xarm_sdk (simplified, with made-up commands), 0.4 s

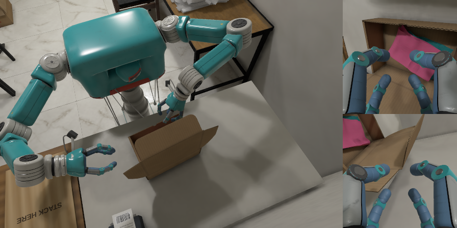R 553 -146 313, 10 91 -40, 89 10 44, 41, tips 0 -28 123, 28 0 123, 0 27 123, -28 0 123. L 417 94 184, 4 -49 -87, -76 56 -35, 42, tips 0 27 123, 28 0 123, 0 -28 124, -27 0 123. Base. Camera 811 -25 944, -46 16 -88, 39 92 -3
right.set_servo_cartesian([553.1, -146.3, 313.4, 132.4, -53.5, 137.6])
right.set_gripper_position(279)
right.move_thumb(0.0, -27.7, 123.0)
right.move_index(27.8, 0.0, 122.6)
right.move_middle(0.0, 27.2, 122.6)
right.move_ring(-28.2, 0.0, 122.7)
left.set_servo_cartesian([417.0, 94.1, 184.2, -158.3, -20.3, -134.2])
left.set_gripper_position(284)
left.move_thumb(0.0, 27.2, 123.2)
left.move_index(27.7, 0.0, 123.2)
left.move_middle(0.0, -28.3, 123.5)
left.move_ring(-27.5, 0.0, 122.9)
base.move(0.0, 0.0, 0.0)

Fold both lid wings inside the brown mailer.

right.set_servo_cartesian([576.1, -163.7, 310.2, 142.2, -37.8, 142.3])
right.set_gripper_position(278)
right.move_thumb(0.0, -26.9, 123.0)
right.move_index(27.7, 0.0, 122.6)
right.move_middle(0.0, 27.5, 122.7)
right.move_ring(-28.6, 0.0, 122.9)
left.set_servo_cartesian([447.3, 184.8, 218.7, -155.2, -23.2, -135.3])
left.set_gripper_position(286)
left.move_thumb(0.0, 27.3, 123.2)
left.move_index(27.9, 0.0, 123.1)
left.move_middle(0.0, -28.2, 123.6)
left.move_ring(-27.2, 0.0, 122.8)
